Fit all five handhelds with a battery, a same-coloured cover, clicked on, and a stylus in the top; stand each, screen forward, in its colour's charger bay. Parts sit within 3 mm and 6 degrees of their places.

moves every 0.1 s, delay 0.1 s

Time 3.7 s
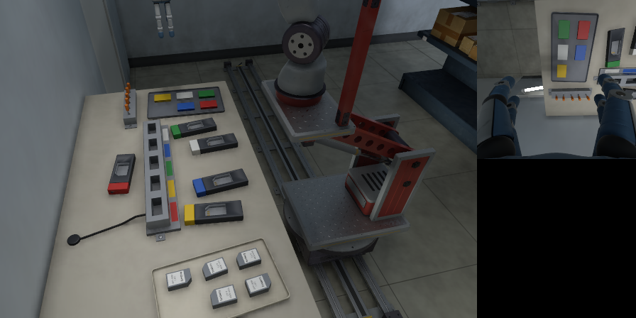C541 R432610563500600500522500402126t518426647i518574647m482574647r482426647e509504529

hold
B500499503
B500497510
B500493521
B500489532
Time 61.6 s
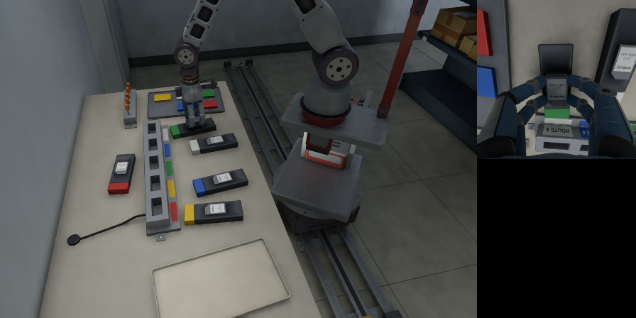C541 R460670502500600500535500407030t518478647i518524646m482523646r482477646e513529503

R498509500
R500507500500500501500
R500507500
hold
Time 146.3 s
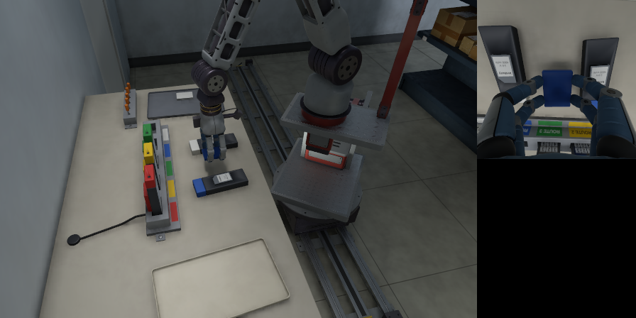C541 R481666449500600501529501404041t518473646i518530646m482530646r482472646e527524476

R513507465499499500500
R507508479
R503508490
R501505497
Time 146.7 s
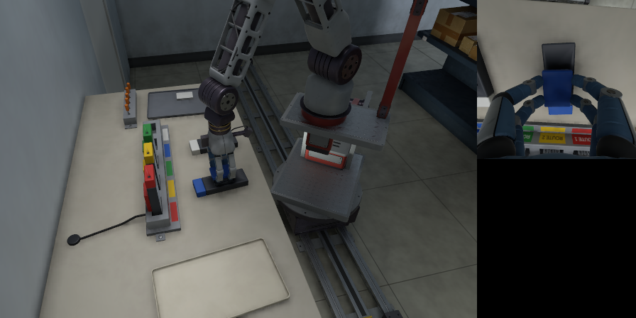C541 R487668433500600501531501405041t518473646i518530646m482530646r482472646e528527467

hold
hold
hold
R499503501499498500500
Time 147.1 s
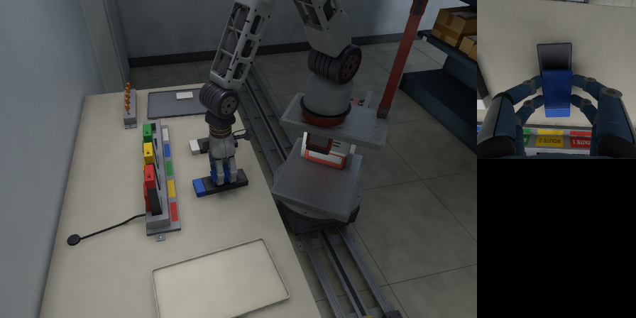C541 R487670432500600500531500405041t518473646i518530646m482530646r482472646e528528466

R498507502499497500500
R498509502
R499508501
R500505500
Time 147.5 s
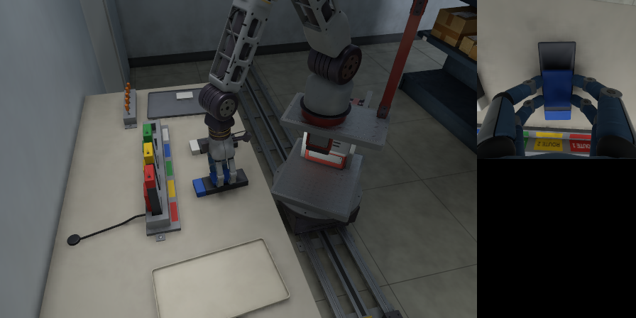C541 R486672433500600499533499406041t518473646i518530646m482530646r482472646e526529465

R500503500
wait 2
Rt500514496i499479494m499479494r499518495
R500501500t500505499i500493499m500493499r500506499
Rt500499500i500500501m500500501r500500501
Ri500501500m500501500r500499500
Rt500499500
R500500500i500500499m500500499r500500499
R500493499t500497500i500502500m500502500r500498500
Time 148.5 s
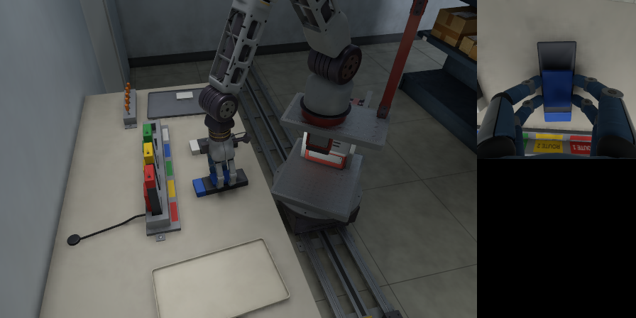C541 R486673433500600499533499406046t518471647i518532647m482532646r482470646e525530465

R500487499t500497500i500503500m500503500r500497500
R500489499
Rt500498500i500501500m500501500
Ri500499500m500499500
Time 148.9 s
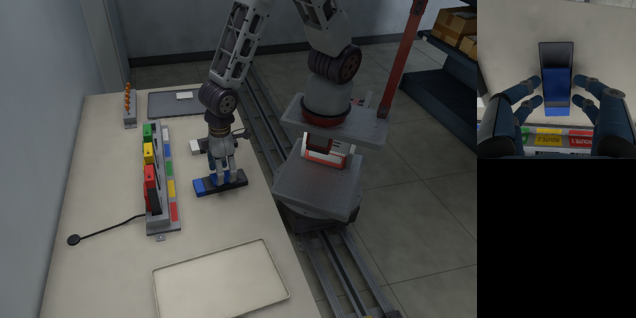C541 R486669432500600499533499406051t518468647i518535646m482534646r482468646e527528466

Rm500499500
Rt500502500r500501500
Rt500506500i500495500m500496500r500505500
Rt500509500i500492500m500492500r500508500
Rt500510500i500489500m500489500r500510500
Rt500505500i500489500m500488500r500511500
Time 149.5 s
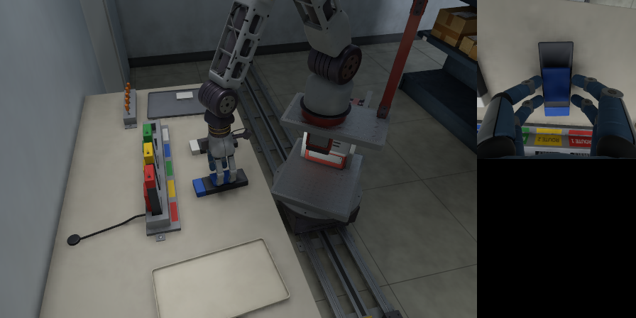C541 R486669432500600499533499406042t518473647i518531647m482530646r482471646e527528466

Rt500505500i500495500m500496500r500504500
Rt500504500i500495500m500496500r500504500
Rt500503499i500496499m500497499r500503499
Rt500508497i500487496m500487496r500512496
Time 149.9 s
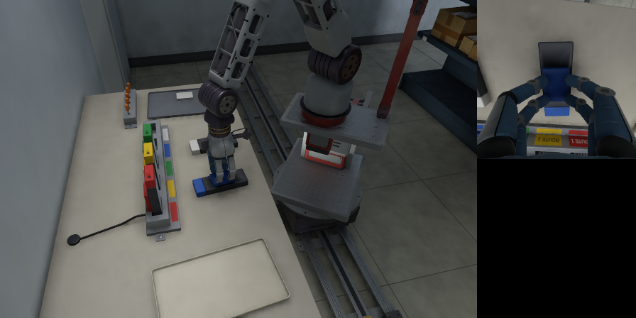C541 R486669432500600499533499406025t518480647i518521647m482521646r482480646e527528466

Rt500501500i500498500m500498500r500501500
Rt500503499i500495499m500496499r500504499
R500500500501500501500t500497501i500504502m500504502r500495502
R500501500t500498501
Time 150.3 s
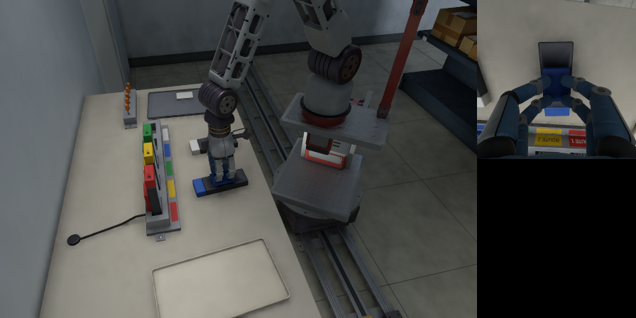C541 R486669432500600499533499406015t518484646i518515645m482515645r482485645e527528466

Rr500497502
R500501500
R501501500i500501500
R501502500
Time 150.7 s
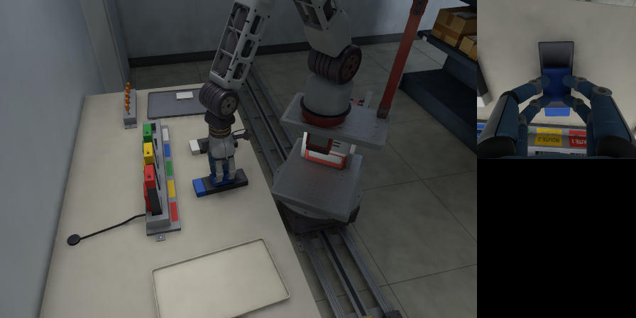C541 R486670432499600500533500406019t518482646i518517646m482517646r482482647e528528466

R500505500
R500508500
R500511500
R500513500
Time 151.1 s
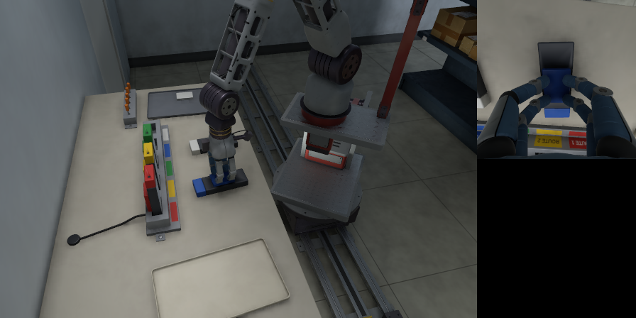C541 R487671432499600500533500406019t518482646i518518646m482518646r482482646e527528465

R500513500m500501501
R500512500m500500501r500501500
R500504500t500506499i500492498m500492498r500509498
R500496500t500511496i500484494m500484494r500517494
R500494500t500515494i500480492m500479491r500520491
Rt500494502i500507503m500507503r500492503
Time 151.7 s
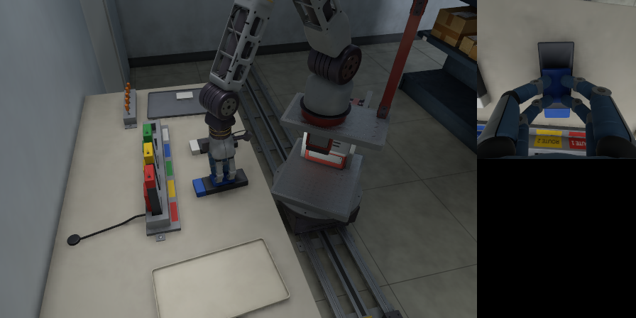C541 R487670432500600500533501406008t518488645i518511644m482511644r482490644e527528465

Rt500490504
Rm500511504r500489504
hold
hold
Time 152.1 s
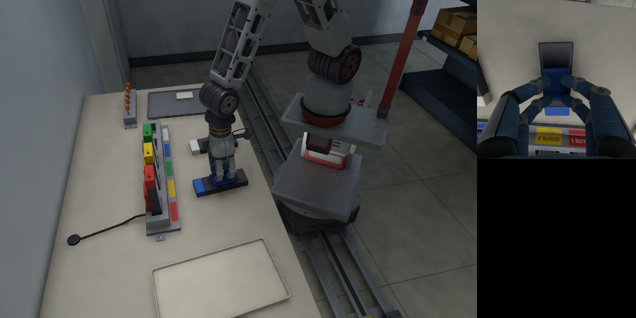C541 R487669432499600500533500406017t518483646i518516646m482516646r482484646e528528466

R495500498t500496500i500504500m500504500r500496500
R487500496t500493500i500507500m500507500r500493500
R480501494t500490500i500510500m500510500r500490500
R476501493t500489500i500511500m500511500r500489500
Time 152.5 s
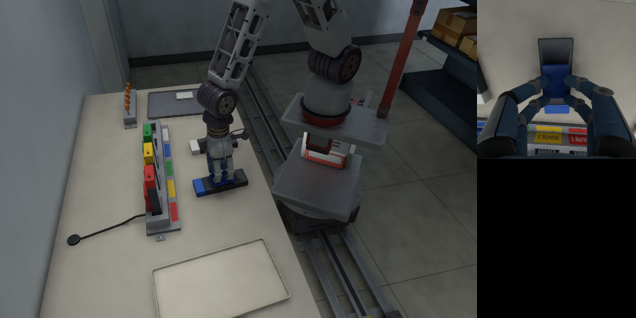C541 R483669431500600500533500406029t518477647i518522647m482522646r482478647e526529465

R474500491500501500500t500489500i500512500m500512500r500488500
R474500491t500489500i500512500m500512500r500488500
R474502492t500489500i500512500m500512500r500488500
R475505492t500492500i500509500m500509500r500491500
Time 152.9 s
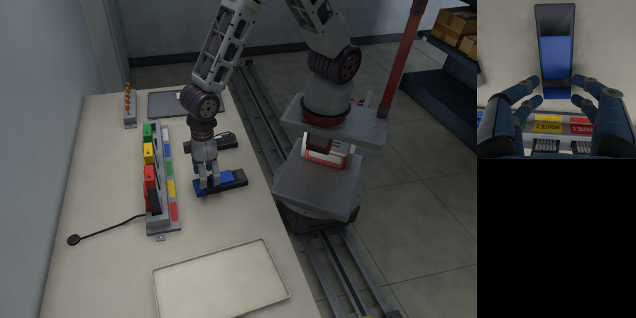C541 R474669428500600500532500405053t518465647i518534647m482534647r482466647e521532464

R481511494
R489519496
R495520498500501500500
R498514499
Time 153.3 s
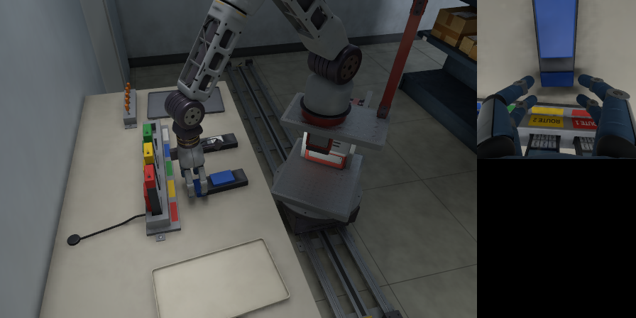C541 R466674426500600500532500405069t518457647i518542647m482542647r482458647e515538461

R499507500
R500503500
hold
hold
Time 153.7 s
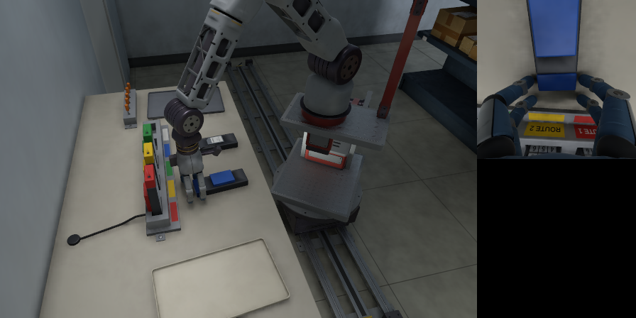C541 R465678425500600500531500405069t518457647i518543647m482542647r482458647e513541460

Rt500502500i500498500m500498500r500502500
Rt500506500i500494500m500494500r500506500
Rt500509500i500491500m500491500r500509500
Rt500511500i500489500m500489500r500511500
Rt500504499i500494499m500494499r500506499
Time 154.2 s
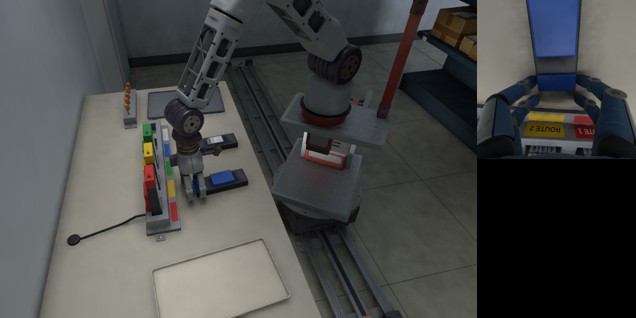C541 R465678425500600500531500405057t518464647i518537647m482536647r482464647e513541460

Rt500506498i500489498m500491498r500509498
Rt500510497i500483496m500487497r500513497
Rt500511498
R500497500t500514498i500480496m500489498r500511498
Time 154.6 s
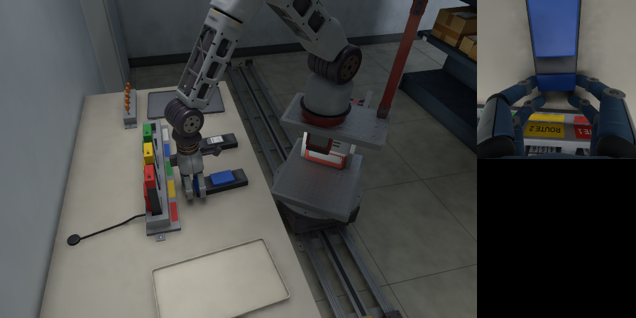C541 R465678425500600500531500405053t518466646i518535646m482524644r482476644e513541460

R500490500t500515497
R500479500i500480496
R500465500t500514497
R500457500t500512498i500482497m500501501r500499501
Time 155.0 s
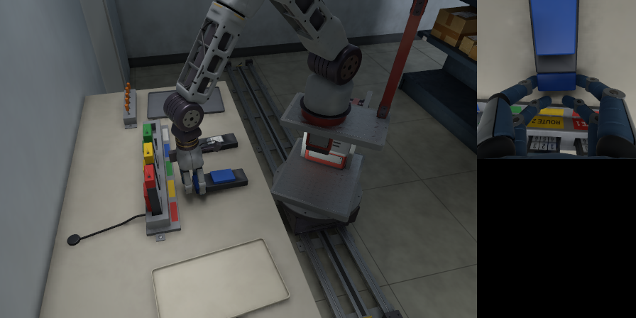C541 R465672425500600500531500405053t518466646i518535646m482516643r482484643e515538461

R500457500t500511498i500484497m500503501r500497501
R500462500t500510498i500485497m500505501r500495501
R500468500t500509499i500487498m500505501r500495501
R500474500
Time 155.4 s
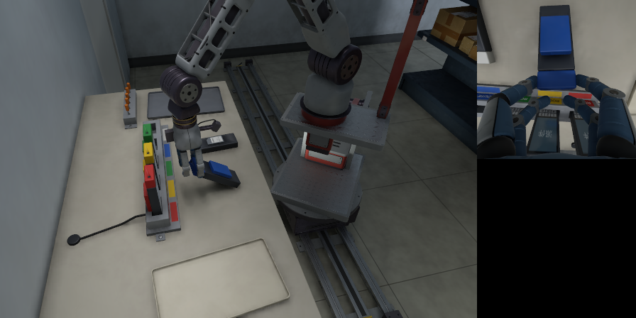C541 R465655425500600500531500405053t518466647i518535647m482519644r482481644e523530466

R500480500t500512498i500483497m500499500r500501500
R500482500t500514496i500479495m500494498r500506498
R500484500t500514497i500480496
R500484500499500499500t500512497i500482496m500498499r500502499
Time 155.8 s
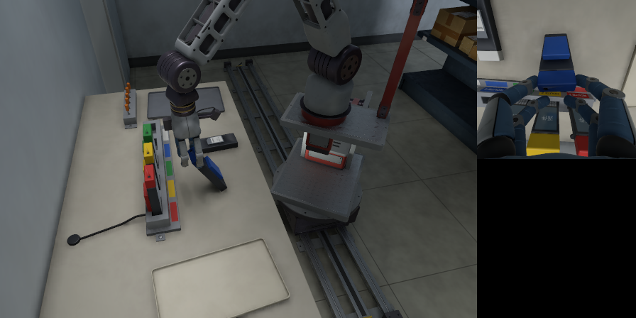C541 R465647425500600500531500405053t518467647i518535647m482518643r482482644e526527469

R500487500t500510498i500484497m500503501r500497501
R500490501t500509499i500486498m500506502r500494502
Rt500508499i500487498
R500497500i500486498
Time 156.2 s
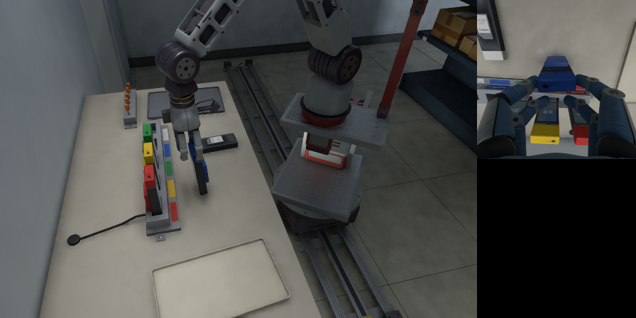C541 R465642425500600499531499405053t518466647i518535647m482520644r482480644e528525471

Rt500510498i500485497m500499500r500500499
Rt500512497i500483496m500497499r500503499
R499498501t500518495i500474493m500489496r500511496
R499494502500501500500t500528490i500460485m500476489r500524489
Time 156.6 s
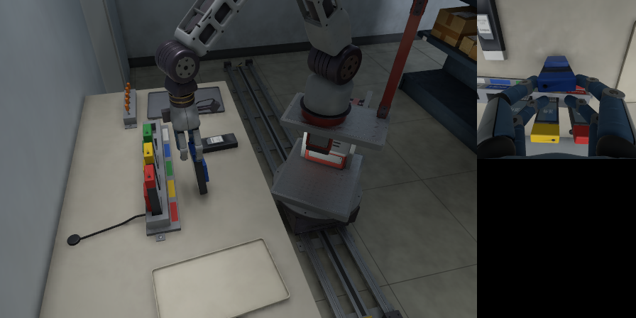C541 R465642425500600499531499405053t518466647i518535647m482520644r482480644e529525471

R498490506500505500500t500533488i500454480m500473486r500527486
R496488511500513501500t500530489i500456482m500483492r500517492
R494489517501522501500t500525492i500461486m500495499r500505499
R492489522501531501500t500521494i500468490m500501502r500499502
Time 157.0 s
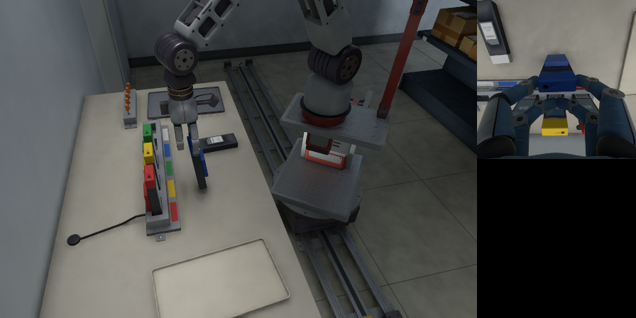C541 R464638429499600499519499402051t518468646i518535647m482506638r482495638e530524473

R490490525500537501500t500517496i500472493m500505503r500495503
R490491525500540501500t501515497i500476494m500507503r500493503
R491493523501540501500t501513497i500479495m500508503r500491503
R492493522502540502500t500513497i500480496m500507502
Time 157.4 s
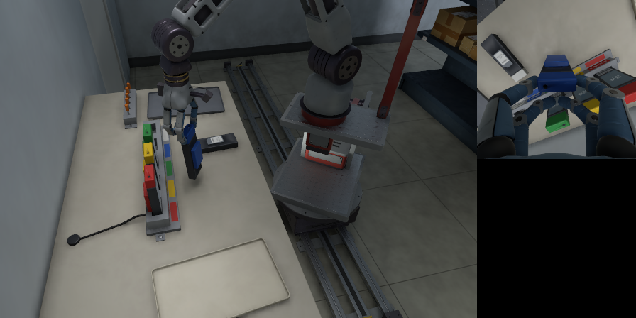C541 R460635439498600501466500406052t518467647i518535647m482511642r482489642e531522478

R492494522502541502500i500479495m500503501r500497501
R492494521501541501500t500518495i500473493m500496498r500505498
R491495521501541501500t500521494i500468490m500490496r500510496
R491495520502540501500t500522494m500490496r500510496
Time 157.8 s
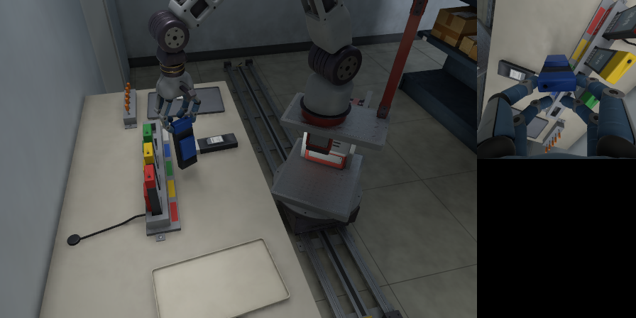C541 R456632448497600504419500441052t518467647i518535647m482513642r482487642e531521482

R491495520502540501500t500520494i500469491m500495498r500504498
R491494520502541500500t500518495i500472492m500502501r500498501
R490494520502541500500t500516496i500475494m500506502r500494503
R490495519502541500500t500514497i500478495m500507503r500493503
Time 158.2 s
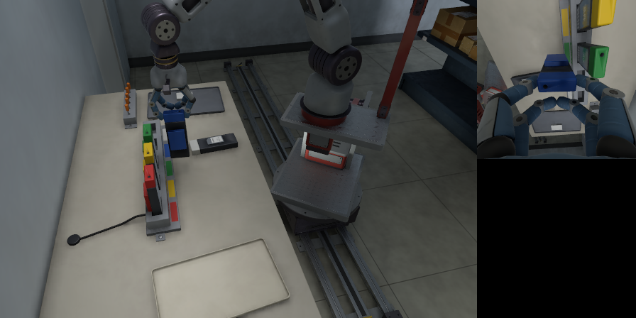C541 R452630457500600508400501496052t518467647i518535647m482508640r482492640e529521484

R489494519501541500500m500506502r500494502
R487494519501540500500m500503501r500498501
R484494519502540500500t500517496i500474493m500497499r500503499
R482493517502541499500t500520494i500470491m500493497r500507497
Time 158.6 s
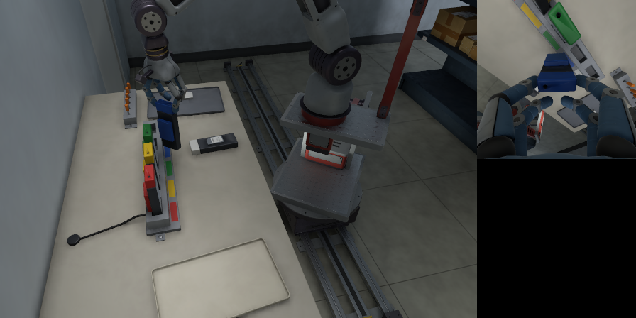C541 R447628465506599509415500552052t518467647i518535647m482514643r482486643e525523487

R479493513501540499500
R476494505501537499500t500519495i500472492m500497499r500503499
R476496499501532499500t500517496i500474493m500502501r500498501
R480500497500525499500t500515496i500476494m500505502r500495502
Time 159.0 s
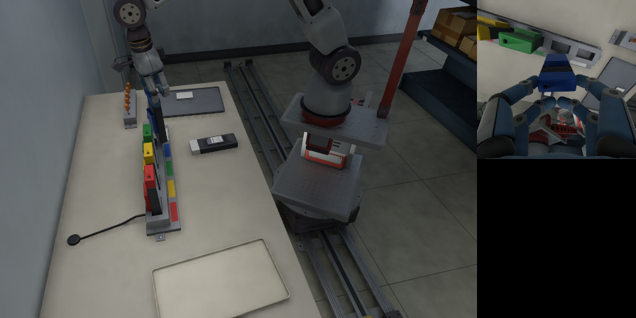C541 R438626468512599506456500590052t518467647i518535647m482508640r482492640e517527488

R485504498500518500500t500514497i500477495m500506502r500494502
R491506498500511500500i500478495
R495506499500506500500t500516496i500475493m500501500r500499500
R498506500t500520494i500470491m500494497r500506497
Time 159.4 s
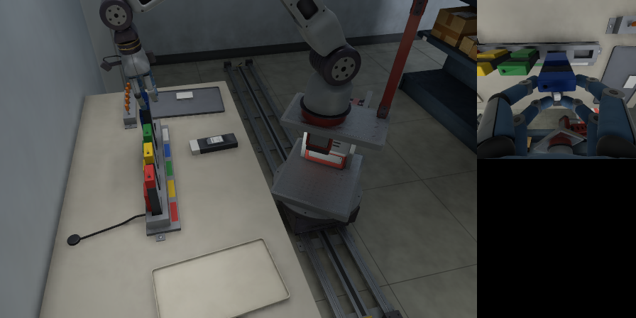C541 R433628467514599503478500598053t518467647i518535647m482514642r482486642e511532488

R499505500t500521494i500469490m500492497r500508497
hold
Ri500470491m500498500r500502500
Rt500518495i500472492m500502501r500498501
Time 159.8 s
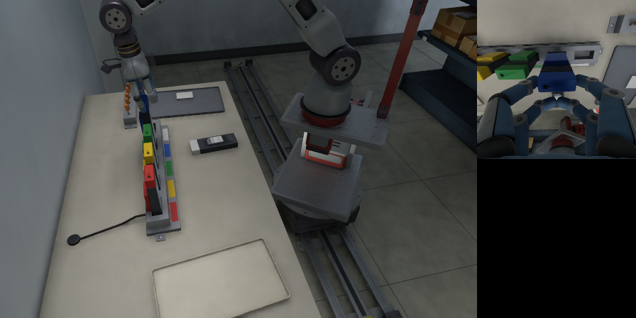C541 R432630467514599503479500598052t518467647i518535647m482507640r482493640e509533488

Rt500516496i500475494m500505502r500495502
R500500500t500515497i499477495m500507503r500493503
R500502499t500514497i499478495
R500504499t500515496i499476494m500502500r500498500
R500506499t500517496i499474493m500497499r500503499
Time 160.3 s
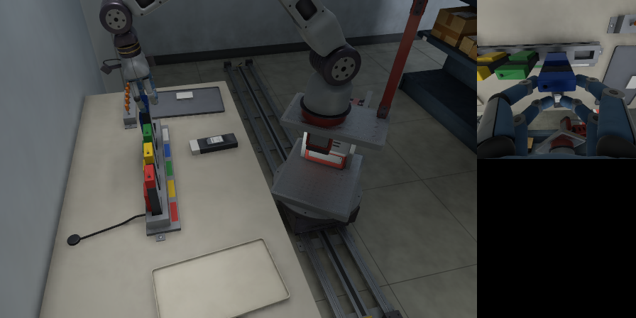C541 R432630467514599503479500598053t518467647i518535647m482513643r482487643e509533488

R500506500t500519495i499471492m500494498r500506498
R500508500t500521494i499469490m500493497r500507497
R500510500t500520494i499471491m500496498r500504498
R500515500t500518496i499473493m500501501r500499501
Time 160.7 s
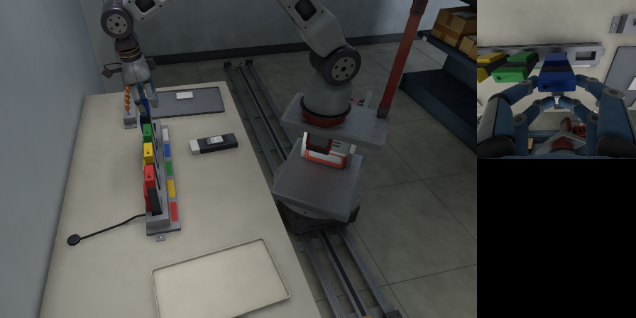C541 R432633467514599503479500598052t518467647i518535647m482509641r482491641e508534487

R501516500t500516496i499476494m500505502r500495502
R501514500t500515496i499477494m500506502r500494502
R500509500t500515497i499478495m500505502r500495502
R500505500m500503501r500497501
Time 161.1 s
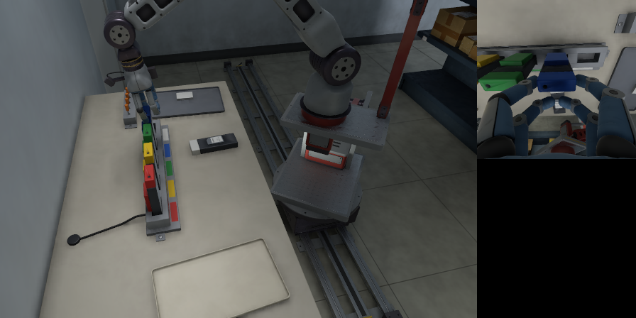C541 R433640467514599503479500598052t518467647i518535647m482511642r482489642e507535487

Rt500519495i499472492m500496498r500504498
Rt500520495i499471492m500494497r500506497
Rt500521494i499470491m500494497r500506497
Rt500514497i500480496m500498500r500502500
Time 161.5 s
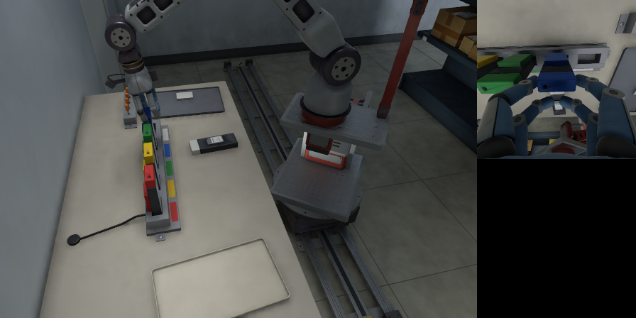C541 R433641467513599503479500598052t518467647i518535647m482511641r482490641e506536487

Rt500503499i500495499m500503501r500497501
Rt500499500i500501500m500504502r500496502
Rt500499500m500504501r500496501
Rt500499500m500503501r500497501
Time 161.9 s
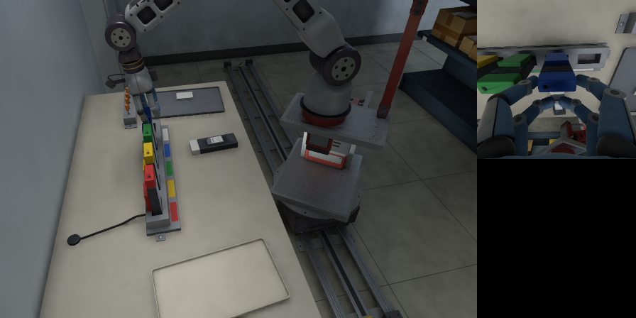C541 R433641467513599503479500598056t518465647i518537647m482511641r482489641e506536487

R500500500t500499500i500499500m500503500r500497500
Rt500496500i500503500m500505501r500495501
Rt500493500i500507500m500514503r500486503
R500497500t500492500i500511500m500522504r500478504
R500490500t500495500i500506500m500521504r500478504
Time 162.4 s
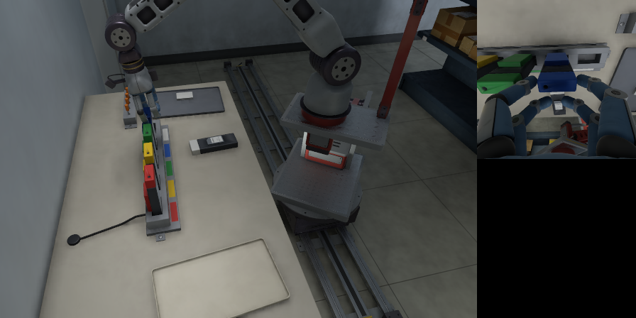C541 R433641467513599503479500598063t518461647i518540647m482518643r482482643e506536487

R501484503500497500500t500499500i500501500m500515502r500485502
R502483513500487501500t500501500i500498500m500508501r500492501
R503488526500476501500t500502500i500497500m500504500
R505501539500466501500i500497500r500498500
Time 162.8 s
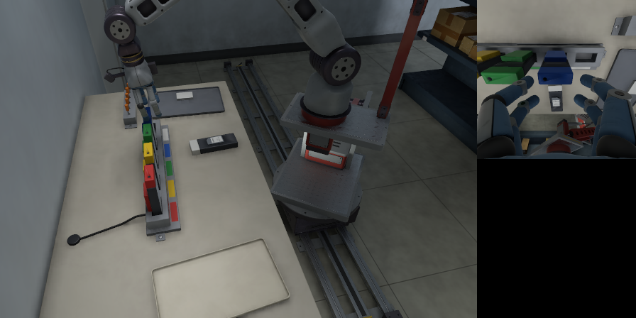C541 R433636469513599504472500596072t518457647i518545647m482539647r482461647e509533488

R507512547499459501500i500497500
R507517547498455502500m500501500
R506516544498454502500
R506516542499455501500i500499500
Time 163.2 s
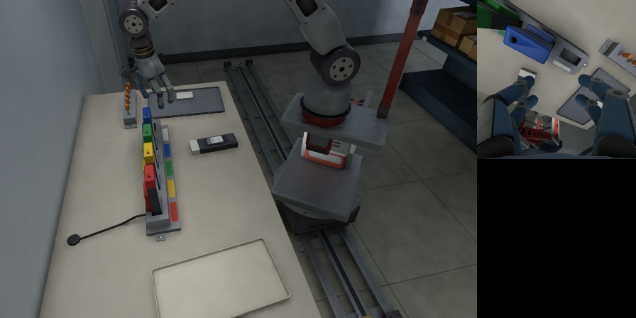C541 R435639487507599508425500566068t518458647i518542647m482540647r482459647e512529495

R506516541499455500500
R505516539498454500500
R505515539498454500500
R506514539498455500500
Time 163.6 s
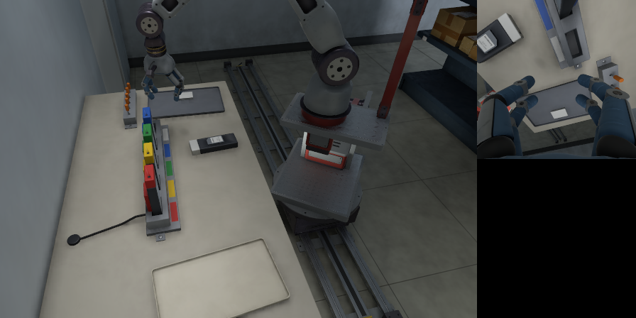C541 R437645505501600507400500506067t518458647i518541647m482541647r482459647e514528503

R506515539498455499500
R505515539498454499500
R505516540499454499500
R505516541499454499500
